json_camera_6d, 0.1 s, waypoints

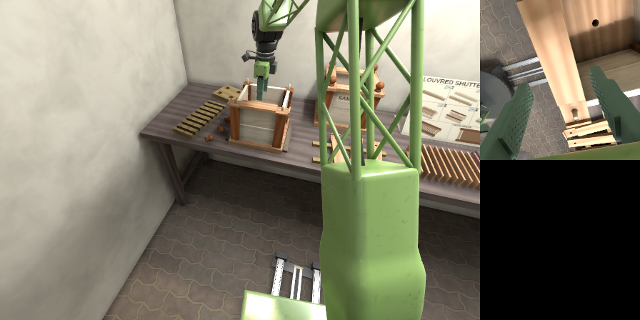R 89 -265 885, 0 70 71, 33 -68 66, 64. Base. Camera 723, 0 -70 -71
{"arm": {"position": [0.089, -0.265, 0.885], "rotation": [-0.945, -0.233, 0.229, 0.327, -0.676, 0.661], "gripper": 0.064}, "base": [0.000, 0.000, 0.000]}

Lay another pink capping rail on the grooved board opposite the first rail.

{"arm": {"position": [0.140, -0.275, 0.859], "rotation": [-0.858, -0.366, 0.360, 0.513, -0.614, 0.600], "gripper": 0.064}, "base": [0.000, 0.000, 0.000]}
